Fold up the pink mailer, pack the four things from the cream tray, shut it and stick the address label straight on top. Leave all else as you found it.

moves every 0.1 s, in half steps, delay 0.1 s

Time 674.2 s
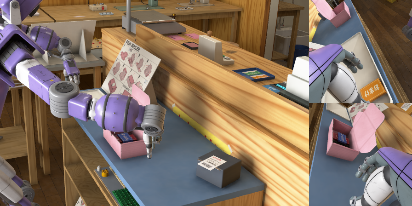C522 R503687601501599514506486599040t515520624i524574625m507575625r490540566e435635585 L400705799500600500447500585065t515493624i524413626m506413625r490460566e325629804

L501514498500498500500t501491500i500504500m500505500r500500499
L503514499t501500500m500501500r500500501
L503514499t500499500i500502500m500502500r500500501
L503512499t501485498i499510499m500509498r500500499
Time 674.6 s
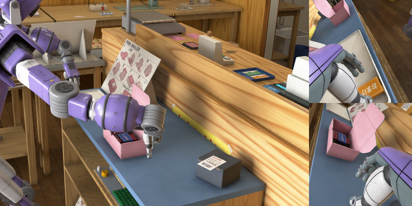C522 R503687601501599514506486599040t515520624i524574625m507575625r490540566e435635585 L400708799500600500447500585051t516486624i524419626m506420625r490460566e326631804

L501514498t499499500i500502500m500502500r500500499
L500516500i500499500
L500520500r500500501
L500522500t500503500
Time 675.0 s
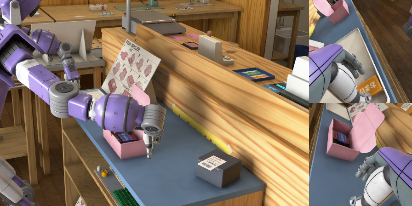C522 R503687601501599514506486599040t515520624i524574625m507575625r490540566e435635585 L401711798500600500447500585045t515483624i524423625m506423625r490460565e327632804

L500522500
L501514498
hold
L501504498
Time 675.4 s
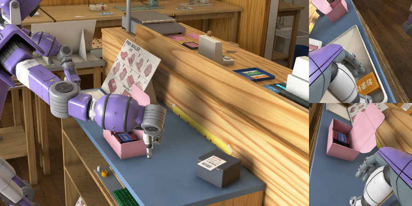C522 R503687601501599514506486599040t515520624i524574625m507575625r490540566e435635585 L401714798500600500447500585047t515485624i524422625m506423625r490460566e328633804

L501506498m500499500
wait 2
Lt500496500i500502500m500502500
Lt500494500i500504500m500504500
Li500505500
Lm500504500
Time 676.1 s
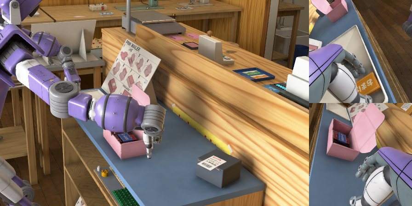C522 R503687601501599514506486599040t515520624i524574625m507575625r490540566e435635585 L401714798500600500447500585043t515483624i524425625m506426625r490460566e328633804

Lt500495500i500505500m500504500
Li500505500m500504500
L498506499t500495500i500505500m500504500
Lt500495500i500505500m500504500
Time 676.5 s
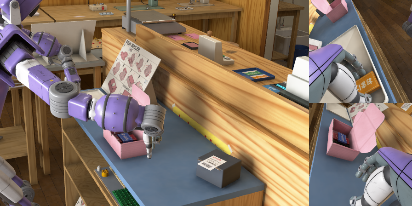C522 R503687601501599514506486599040t515520624i524574625m507575625r490540566e435635585 L401714798500600500447500585036t515481625i524429625m506430625r490460566e328633804

Lt500494500i500505500m500504500
Lt500499500i500505500m500499500
Li500503500
Lt501483496i499507498m500507498r500500499
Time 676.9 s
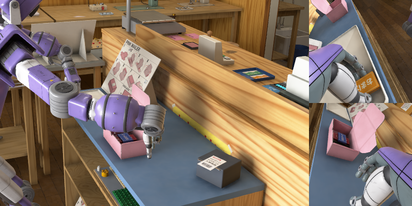C522 R503687601501599514506486599040t515520624i524574625m507575625r490540566e435635585 L401714798500600500447500585035t515481625i524433626m506431625r490460566e328633804

Lt503467490i498514496m499515495r500500497
Lt505457483i497520493m499520492
Lt505459484r500500497
Li497521493r500500497
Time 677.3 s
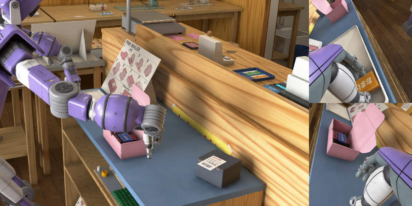C522 R503687601501599514506486599040t515520624i524574625m507575625r490540566e435635585 L401714798500600500447500585030t515477624i524433625m506432625r490460563e328633804

hold
Lr500500497
hold
Lt504460484r500499497
Rt500496501i500505501m500502500r500500501
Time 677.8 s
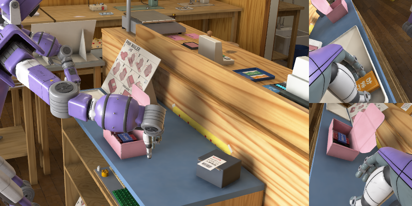C522 R503687601501599514506486599040t515520624i524574625m507575625r490540566e435635585 L401714798500600500447500585030t515477624i523433625m506432625r490459559e328633804

Rt500487502i499514502m499510502r500498513
Rt500477500i498525500m498521501r499507537 Lr500499498
Rt500474498i497524498m498525500r497544553
Rt500481497m498521498r498562541
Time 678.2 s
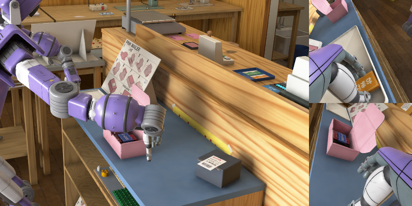C522 R503687601501599514506486599083t515498625i522599626m505594627r489548606e435635585 L401714797500600500447500585030t515477624i523433625m506432625r490458556e328633804

Ri499507498r499552517
Rt500496499
Rm500502500r500513498
hold
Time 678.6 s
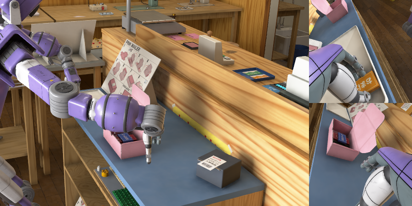C522 R503687601501599514506486599096t515488623i521605624m504606625r488601623e435635585 L401714797500600500447500585030t515477624i523433625m506432625r490458556e328633804

hold
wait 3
L499504502
L499494502
L499478502
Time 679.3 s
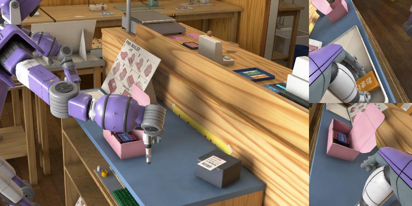C522 R503687601501599514506486599096t515487623i521605624m504607625r488607622e435635585 L401714798500600500447500585030t515477624i523433625m506432625r490458556e328633804

L499446502
L500418500
L500404500
L500408500
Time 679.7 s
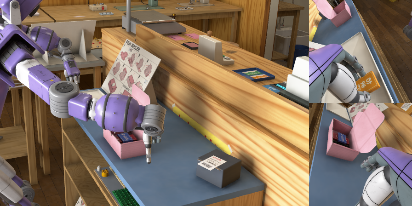C522 R503687601501599514506486599096t515487623i521605624m504607625r488607622e435635585 L401699798500600501447500585030t515477624i523433625m506432625r490458556e324628804

L500444500
hold
L500498500
L500500500
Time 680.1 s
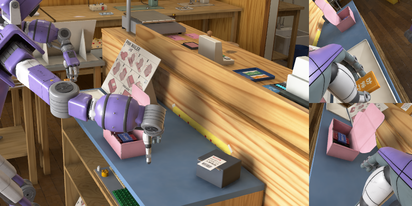C522 R503687601501599514506486599096t515487623i521605624m504607625r488607622e435635585 L401691798500600500447500585030t515477624i523433625m506432625r490458556e322626804

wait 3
B500499500
B499496500
B497491500
B496485500
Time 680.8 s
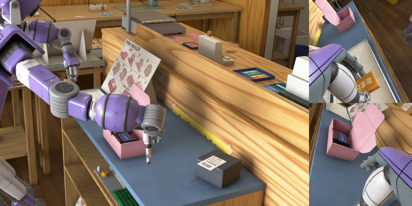C522 R503686600501599514506486599096t515488623i521605624m504607625r488607622e435635583 L401692797500600500447500585030t515477624i523433625m506432625r490458556e322626802

B494479500
B493474500
Lt504460484i498521492m499520491r500499500 B492471501
B491467501
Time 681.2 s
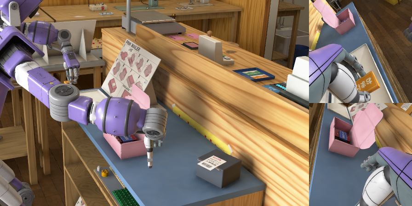C522 R505687591501599514506486599096t515488623i521605624m504607625r488607622e437635573 L403692788500600500447500585030t515477624i523433625m506432625r490458556e324626792

B490464501
B489463500
B489463500
B489462500
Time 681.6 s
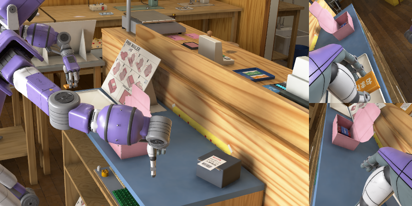C522 R507687576501599514505486599096t515488623i521605624m504607625r488607622e439635558 L405692772500600500447500585030t514477624i524433625m505433625r490457556e327626777

B490463501
B490464501
B491467500
B492470500
